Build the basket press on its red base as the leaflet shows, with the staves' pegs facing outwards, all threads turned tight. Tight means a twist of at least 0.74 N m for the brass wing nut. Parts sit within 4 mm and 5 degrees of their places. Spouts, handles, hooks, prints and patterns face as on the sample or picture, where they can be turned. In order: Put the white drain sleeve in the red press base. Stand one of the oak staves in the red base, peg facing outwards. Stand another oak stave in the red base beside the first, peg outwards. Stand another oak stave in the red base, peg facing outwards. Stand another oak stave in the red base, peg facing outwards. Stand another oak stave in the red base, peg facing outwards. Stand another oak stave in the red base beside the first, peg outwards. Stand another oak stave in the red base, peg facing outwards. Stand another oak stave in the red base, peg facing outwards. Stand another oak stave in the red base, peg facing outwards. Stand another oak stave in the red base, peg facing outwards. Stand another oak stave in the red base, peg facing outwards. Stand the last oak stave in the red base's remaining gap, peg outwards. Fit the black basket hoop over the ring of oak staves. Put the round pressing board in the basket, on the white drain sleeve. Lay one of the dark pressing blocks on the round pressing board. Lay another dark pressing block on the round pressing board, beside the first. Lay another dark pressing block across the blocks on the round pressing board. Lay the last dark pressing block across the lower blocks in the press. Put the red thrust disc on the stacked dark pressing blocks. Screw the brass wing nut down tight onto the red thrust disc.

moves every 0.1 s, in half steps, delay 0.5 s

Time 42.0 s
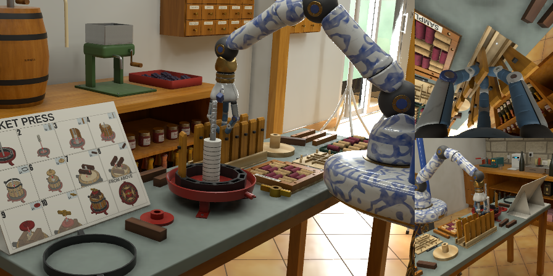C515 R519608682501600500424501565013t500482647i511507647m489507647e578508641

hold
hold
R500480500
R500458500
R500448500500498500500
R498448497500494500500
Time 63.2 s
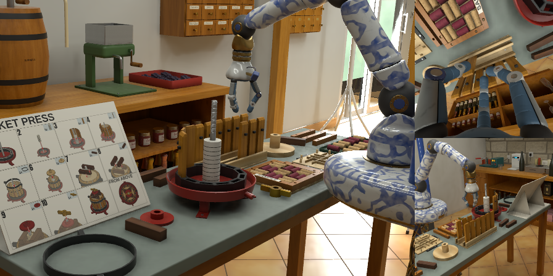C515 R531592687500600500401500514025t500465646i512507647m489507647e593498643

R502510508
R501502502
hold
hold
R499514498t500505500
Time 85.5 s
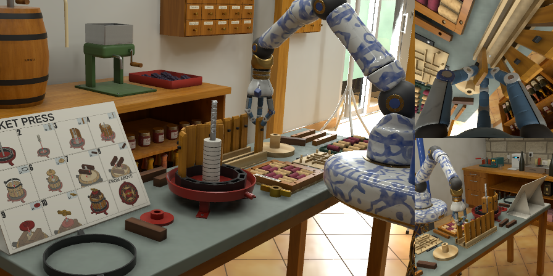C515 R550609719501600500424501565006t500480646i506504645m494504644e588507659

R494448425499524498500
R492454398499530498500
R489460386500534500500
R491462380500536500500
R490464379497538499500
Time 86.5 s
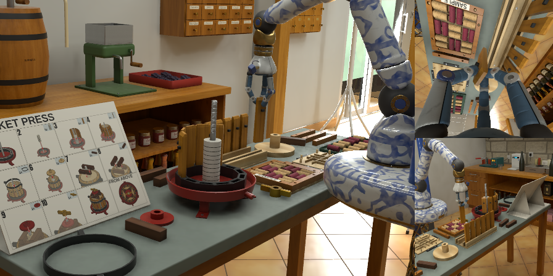C515 R548586691500600501446500584006t500480646i506504645m494504644e602492639

R489464381498536501500
R486464381500538500500
R480464382497538499500
R461468389497540499500
R443474397499544498500
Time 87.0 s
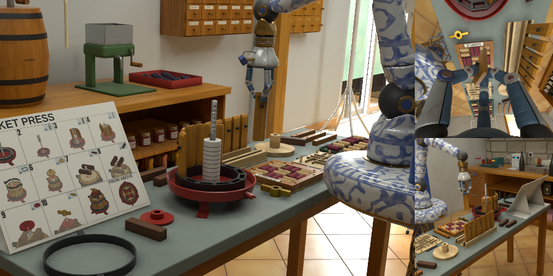C515 R545576658501600500478500598006t500480646i506504645m494504644e615487629

R421482412499544498500
R403490429498542501500e411534454
R390496446499538503500
R383504457499536503500
R386526467498536501500
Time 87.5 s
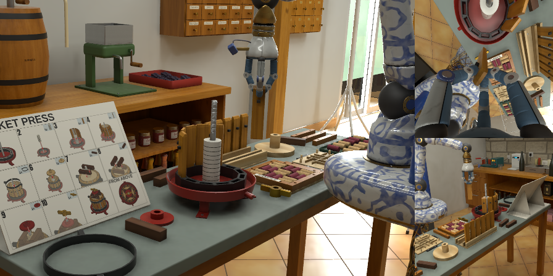C515 R540567629501600500510500600006t500480646i506504645m494504644e618486624

R399552473498532501500
R429578481499522503500
R458592492499512503500
R483578498
R495556503
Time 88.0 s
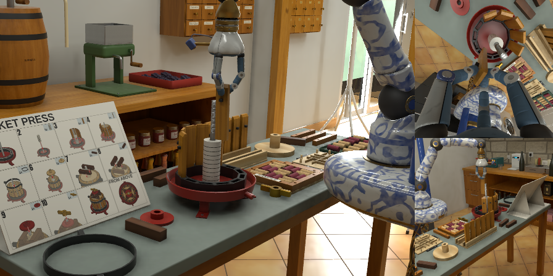C515 R516564608502600500547499588006t500480646i506504645m494504644e592498612

R499526503
R499508503
hold
hold
R501498502
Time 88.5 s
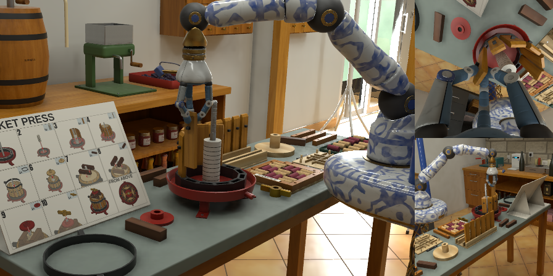C515 R496583602503600500564499576006t500480646i506504645m494504644e575512608

hold
R501498502
hold
hold
hold
R506506506499502503500
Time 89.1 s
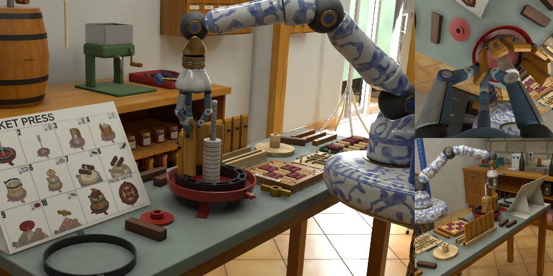C515 R496587603502600499564499577006t500480646i506504645m494504644e575513608

R512512509498502504500
R511514507
R505514504
R501514502
R500516500
R500522500
R500526500
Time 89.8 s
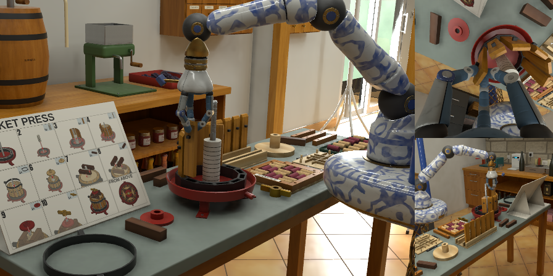C515 R496588604501600499565500576006t500480646i506504645m494504644e577511608

R501526502
R500524500499500503500
R500514500
hold
hold
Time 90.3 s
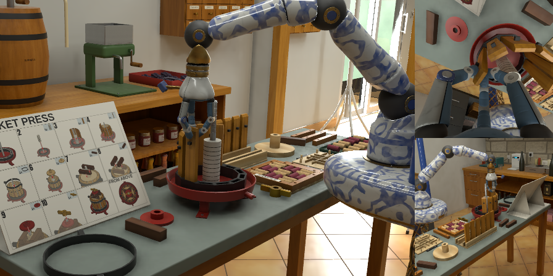C515 R497593604500600498565501576006t500480646i506504645m494504644e577511608

Rt500496499i505503502m494503502
R500500500
Rt500496499i505503502
Rt500495499i504502501
Rt500492501
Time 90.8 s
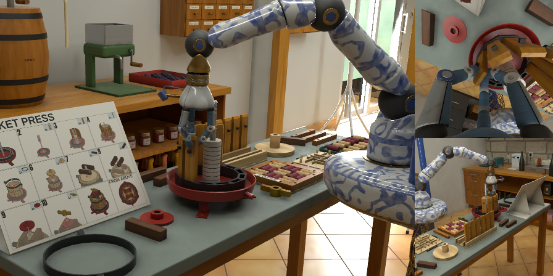C515 R497598604499600498565502576006t500480646i506504645m494504644e576512608

Rt500490501
Rt500492502
hold
hold
R500480500t500499500
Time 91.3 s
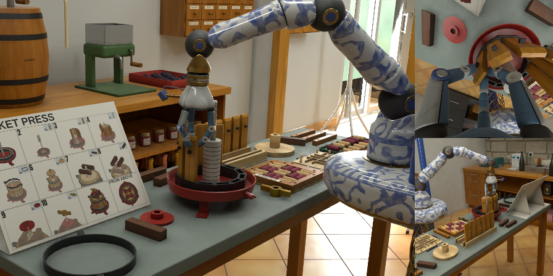C515 R497598604499600498565502576017t500475645i511507647m489507646e576512608

R500458500
R501430502
R500408504
R494394517502492499500
R489396537502480499500
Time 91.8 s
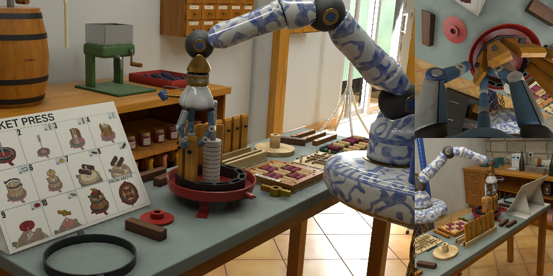C515 R497598604499600498565502576025t500465647i512507647m489507646e576512608

R481420567499466498500
R475448596500452500500
R470480612502444499500
R472500616502442499500
R479516616502440499500
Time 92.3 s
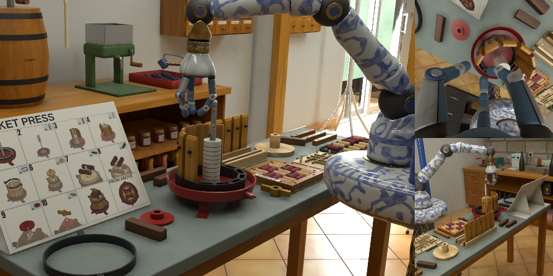C515 R497578606499600499563502578026t500464647i512507647m488507646e579508610

R489526613503440501500
R499536607501440502500
R506546605500440500500
R514558600502440499500
R521566596503440501500
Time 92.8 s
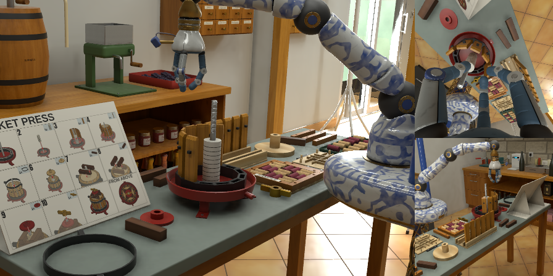C515 R490566631500600498524502597026t500464647i512507647m488507646e570515624

R526566593501442502500
R524564590500446500500
R522560578502452499500
R518550559503462501500
R513536539503476501500
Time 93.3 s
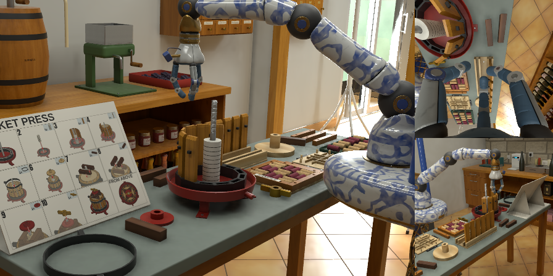C515 R491579663501600499462502592026t500464647i512507647m488507646e568519639

R505526520500488500500
R500514507500494500500
hold
R502498499
hold
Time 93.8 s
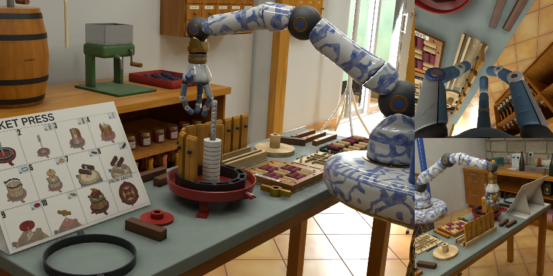C515 R497595683501600500426501568026t500464647i512507647m488507646e570521650

R500502500t500503500i499499500
R500516500t500508500
R500530500500502500500t500512500
R500538500t500512500
R502540499t500512500
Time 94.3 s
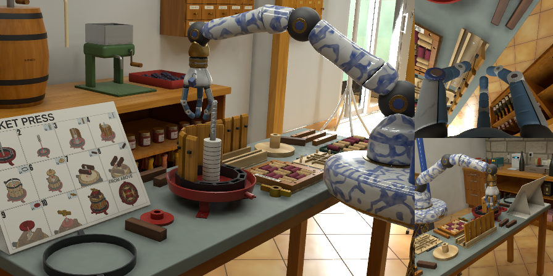C515 R498598685501600500424501565026t500464647i512507647m488507646e570522652

R503536498t500509500
R505528497t500502499i495497498m505497498
R502514496t500505496i488492493m512492494
Rt500509494i483489490m516490490
R500500500i488492493m512492493
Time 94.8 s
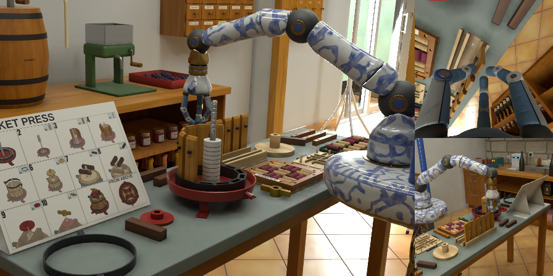C515 R498605685501600500424501565016t500477647i511506647m488507646e569523652

Rt500511495i490493494m511493493
hold
R500500500i491492494
hold
hold
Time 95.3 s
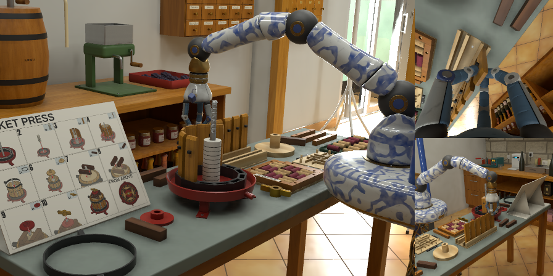C515 R498609684501600500424501565006t500481646i506504644m494504644e569524652

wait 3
R500502500
hold
Ri492491494m511493493
hold
R500498500
R500482500
R500462500
R502442496
R510432490500504500500
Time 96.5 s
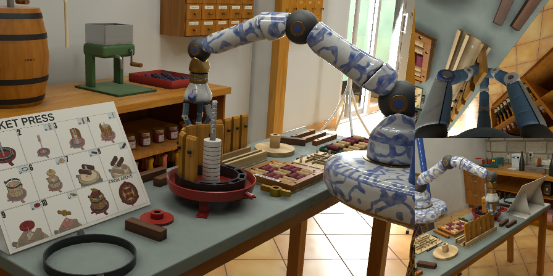C515 R498610684501600500424501565006t500481646i506504645m494504644e569524652

R530426471500512500500
R548424451500520500500t499511495i493491494
R562426436500526500500
R569428428499530498500
R573430426499530498500
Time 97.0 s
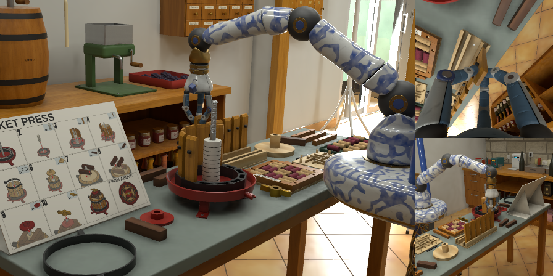C515 R499600684501600500425501566006t500481646i506503645m495504644e570521651

R572430424499530498500
R572430421499532498500t499511495i492491495m509492494
R566430418499534498500
R548436407499536498500
R528446396498536497500t499511495m509491493
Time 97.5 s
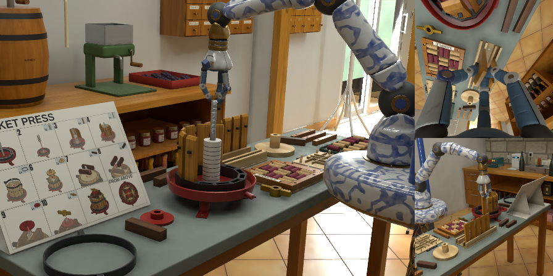C515 R513580668500600500441500581006t500480646i507503645m495504644e585502641

R495462387498538497500
R467476387499538498500
R447488388499534498500
R435496392500530500500t499511495i493492495m509491492
R431508397498530501500
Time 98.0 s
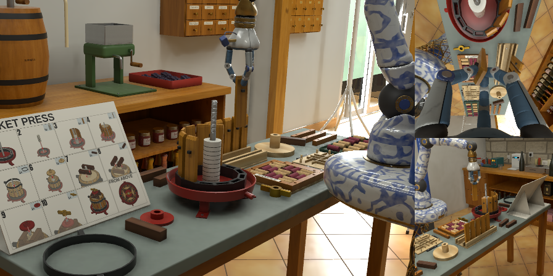C515 R528564648500600500465500594006t500480646i507503646m495504645e607489630

R433522400498530501500
R444552415498524501500
R457582435498518501500t499512495i494493496
R474600464498512501500
R490604487
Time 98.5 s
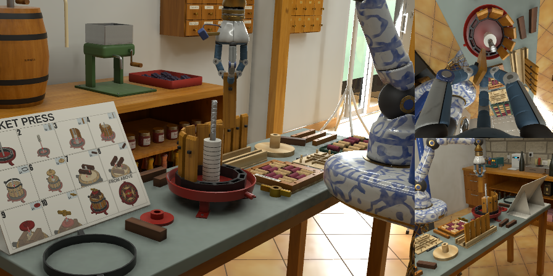C515 R519557618501600501497499600006t500480646i507502645m495503644e600492622

R497582499
R501554502t499513495i494494496m508490493
R501528502
hold
hold
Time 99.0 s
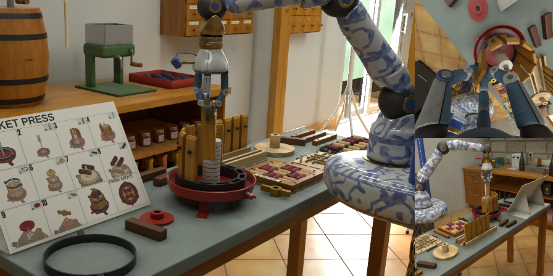C515 R506574598502600500518499598006t500479646i507502646m495503644e584503613

R501498502
hold
Rt499512494i495494496m508489492
R503502505499502503500
R505506513496508509500
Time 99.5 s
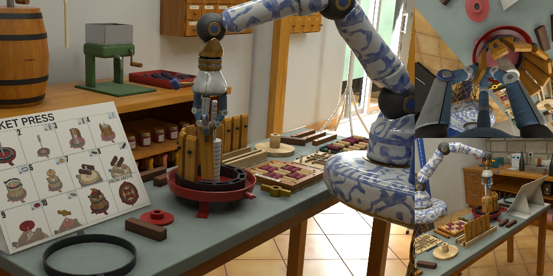C515 R506587598502600500518500598006t500479647i507502646m495503644e583504613

R506510515495510512500
R506512510495506507500t499512495i496495497
R503514505498504504500
R501514502
R500518500t499513494m508490493
R500524500
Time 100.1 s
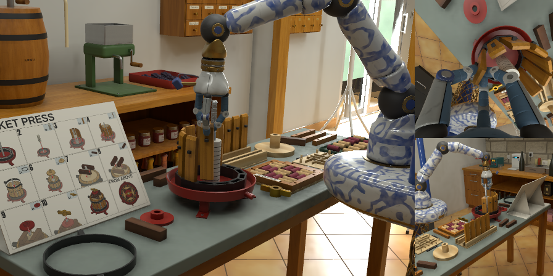C515 R506588600497600498522502598006t500479646i507501645m495502644e585502614

R500528500
R502528499
R500522500
R501510502
hold
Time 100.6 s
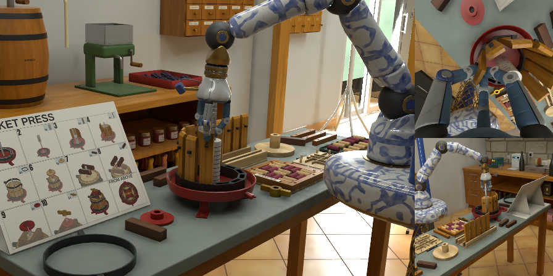C515 R507593601494600497524504597006t500479646i507502645m495502644e586501614

hold
hold
Rt500495499i503502500m497502500
Rt500496499
Rt500496499i503502500m497502500
